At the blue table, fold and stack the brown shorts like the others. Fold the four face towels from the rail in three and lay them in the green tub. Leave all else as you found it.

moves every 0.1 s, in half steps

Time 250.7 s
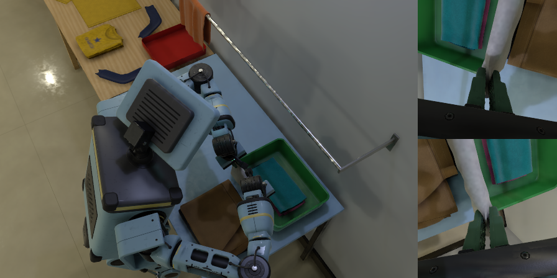C557 R554874421530594518582466547008e534815335 L530874463529594517418534453008e493816528

hold
hold
hold
hold
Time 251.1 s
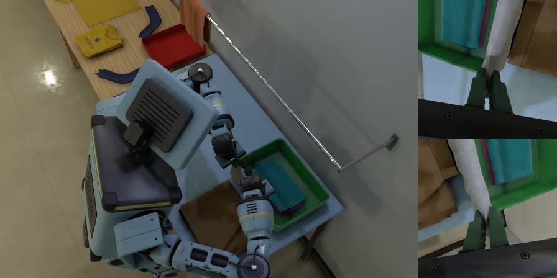C557 R554874421530594517581466547008e533815335 L529874464529594517418534453008e493816529

hold
hold
hold
R505500503 L505500503
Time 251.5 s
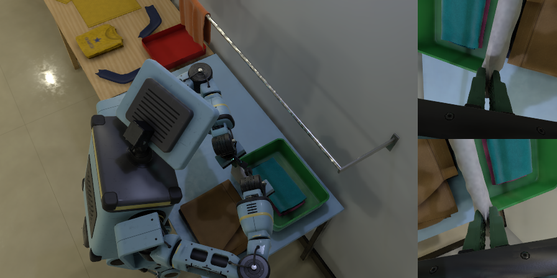C557 R554874422530594517581466547008e534815335 L529874464529594517418534453008e493816529

R525502514504500493500 L523502514506500492500
R546506528510500483500 L544506529510500483500
R556508534511500480500 L554508534511500480500
R556506534511500480500 L554508536513500480500
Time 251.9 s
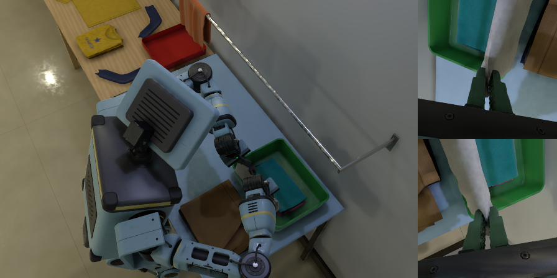C557 R562875427538590522578456545008e535818338 L538875469538590522422544455008e492816529

R556506534511500480500 L554504534512500478500
R556506534513500480500 L554506534511500480500
R558516533511500480500e506518521 L556518534510500483500e500504500
R560526535510500483500e506520527 L558528535510500485500
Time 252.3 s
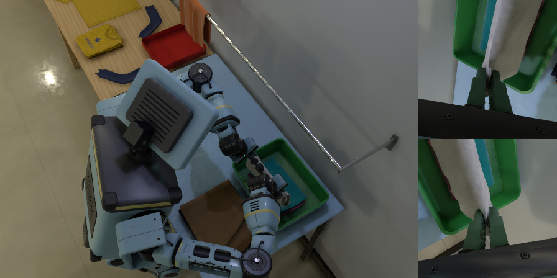C557 R574877434550581529570442541008e536822342 L549877476550581529430558459007e492817530

R560532535508500485500 L558532535510500485500
R559534533508500485500 L558532535508500485500
R559534533508500485500 L558534533506500486500
R559530533508500485500 L558530533506500486500
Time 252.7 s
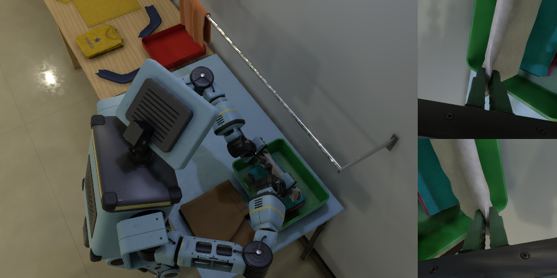C557 R586884441557575533565434538008e537828350 L561883483557575534436566462007e493822529

R560522535507500488500 L560524535507500490500
R563514536505500490500 L563516538506500492500e507510490
R564510535504500493500 L563512538504500493500e507508490
R562512534502500493500 L561512537502500493500e507512490
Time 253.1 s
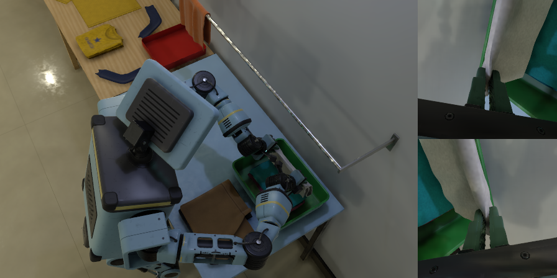C557 R601888450563569537559427535008e538833360 L576888492563569537441573465007e494825527

R549518525503500495500 L548520528
R529528514 L527528515
R504526499500500500500 L502524499500502500500
R482520489497500503500e500498492 L480518489499500502500
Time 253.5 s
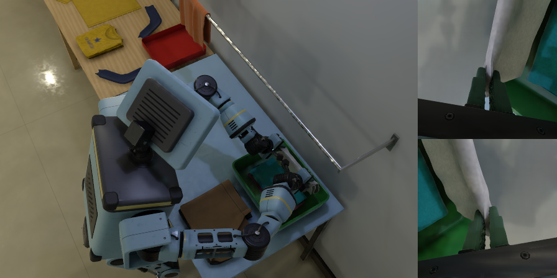C557 R607893454563568537558426534008e537837367 L582894496563568537441573466007e495829525

R472516483497502505500 L471516486497500505500
R472516483497502505500 L470518484496500507500
R470522482495500510500 L470522482494500508500
R467522478493500512500 L467522480495500510500
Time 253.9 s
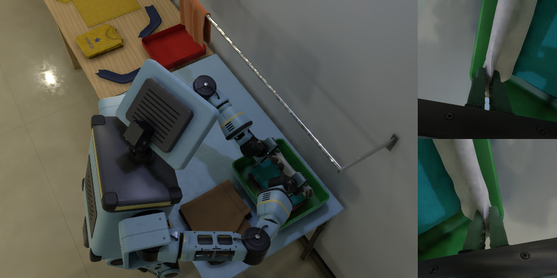C557 R601898450560572535563431536008e537836363 L576898492560572535438569464007e494830526

R465522479495500510500 L463522480495500512500
R465524479493500510500 L463524480493498512500
R472526483493500512500 L470526484493498512500
R480526487493500512500 L478526490493500512500e499504498
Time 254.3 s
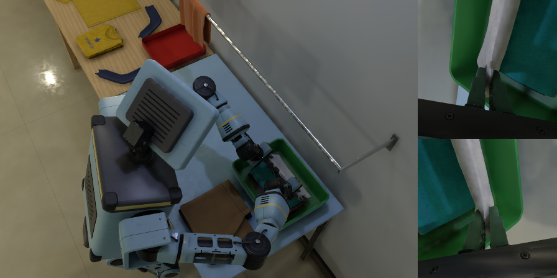C557 R594902446554578531567437539008e537837360 L569902488554578532433563460007e494832526

R482528489493500512500 L483526490493500512500e499504498
R482526489493500512500 L480526489493500512500e499508498
R480528487491500513500 L478528488493500512500
R480524489493500512500 L480524489493500512500
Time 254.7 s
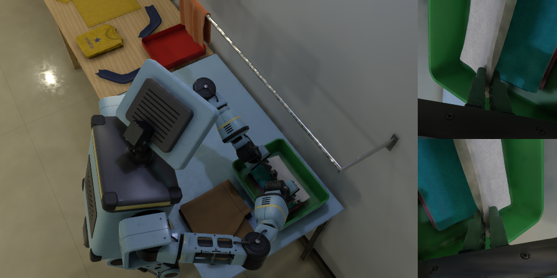C557 R590908443547584527573446542008e537838360 L565908485547584527427554458007e494834526

R478528488493500512500 L480528489493500512500
R477532484491500513500 L477532486493500512500
R475532484491500513500 L475532486493500512500
R477528486493500512500 L476528488493500512500
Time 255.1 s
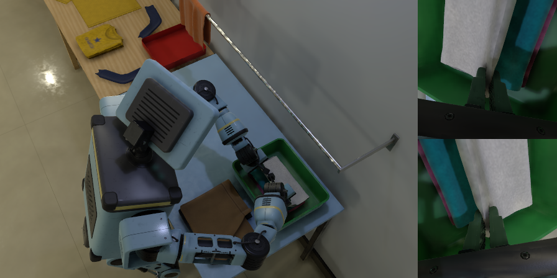C557 R584915440538590522578456545008e536840361 L560915482538590522422544455007e493837525

R487516491 L485516492
L495504497
R500500500
hold
R499500498499500502500 L498502501499500502500
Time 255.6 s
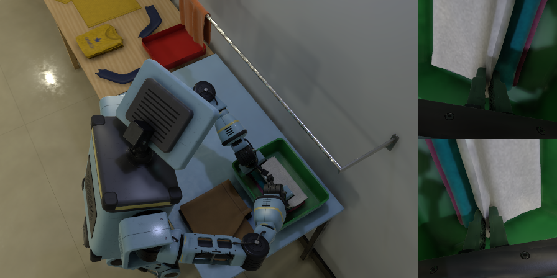C557 R583917439535591521579459546008e536841360 L558917481535591521421541454007e493839525

R496498495493500512500 L496500499493500512500
R492496494487500520518 L493496496487498520519
R495494497489500518500 L496492499489498518500
R499494502495500510500e503490518 L501494502495500510500
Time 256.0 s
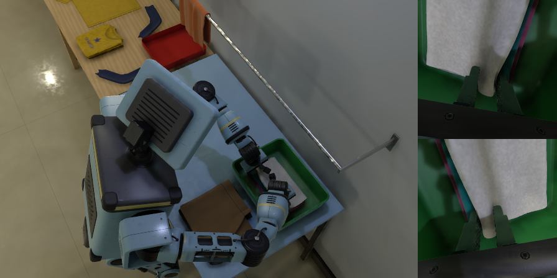C557 R582917438525596515582471548026e536840364 L557917481525596515418529451026e493838525

L502496499
R498496501499500502500 L499496496499500502500
R488490493496500507500 L490488493496500507500
R478482488493500512500 L480482487493500512500e501484504
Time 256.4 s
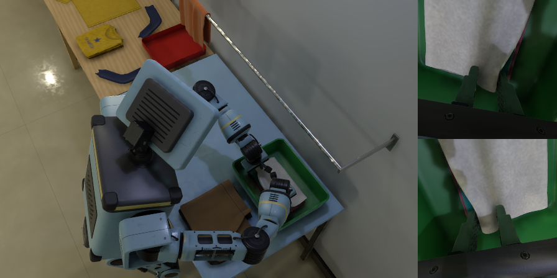C557 R580915438522597513584475549026e537838365 L556915480521597513416525451026e493838526

R475480484490500515503 L473478485492500515500
R475476484492500515508 L473476485491500513508
R478464488497500505500 L478464488495500506500
R482450489501500498506 L483450490501500498507
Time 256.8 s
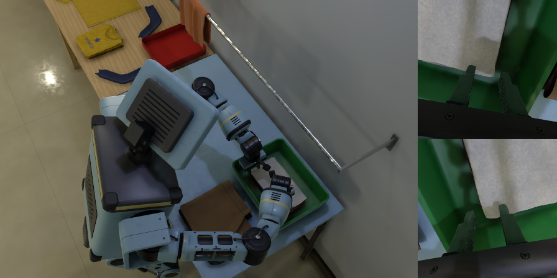C557 R575909435514599508585484550034e537835362 L550909477514599507415515450034e492834528

R483444490504500493500 L484444488505500494500
R485446492506500492508e501464466 L485446490506500492507
R490448495507500488500 L490450495509500487500
R498452499510500483507 L498452501510500483508
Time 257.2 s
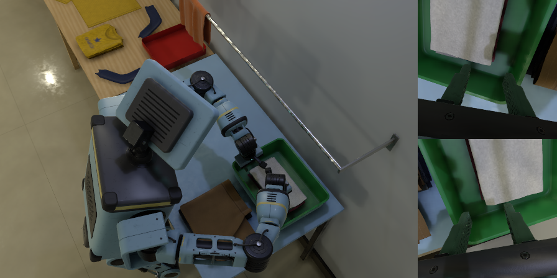C557 R572897433521597512584476549048e538827354 L547897475521597512416524451047e492827530

R501456502511500482500 L500456500511500482500
R502456501511500482500 L502456499510500483500
R500474500 L502474499505500490500e502478499
R500492500501500498500
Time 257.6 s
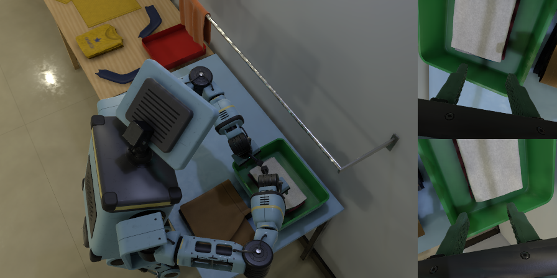C557 R572889433532593519580463547055e537824349 L547889475532593518420537453055e492822530

hold
L500500500500500500500
R500500500
B499501500
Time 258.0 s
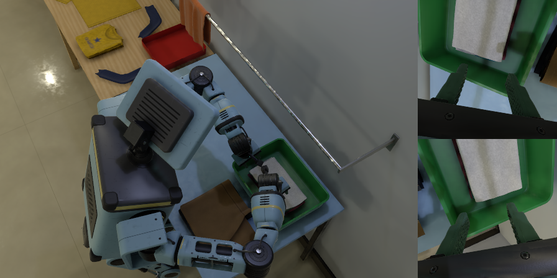C557 R572889433532593519580463547055e537824349 L547889475532593519420537453055e492822530

B499503501
B498506502
B497509502
B496511503
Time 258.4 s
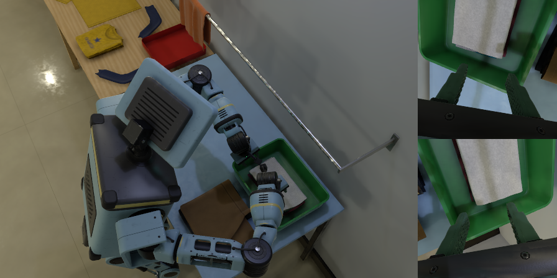C557 R571889436532593519580463547055e536824351 L546889478532593519420537453055e490822533

B495513504
B494515504
B493517504
B493519505
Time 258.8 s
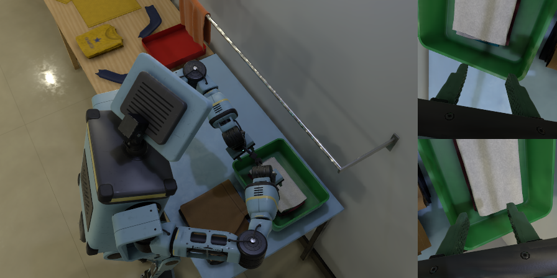C557 R566889443532593519579463548055e533824358 L541889485532593519421537452055e484822539

B492521506
B491523507
B490525507
B490527507
